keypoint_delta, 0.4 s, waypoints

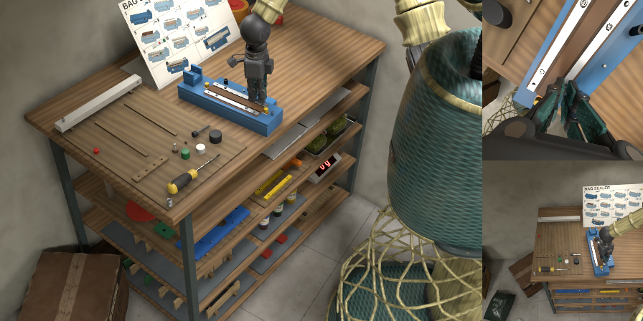R 56 1191 1497, 5 100 -2, 28 0 96, 7. Base. Camera 1276, 0 70 71, 100 0 0

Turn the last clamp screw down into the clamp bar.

R498503499484501509505501475
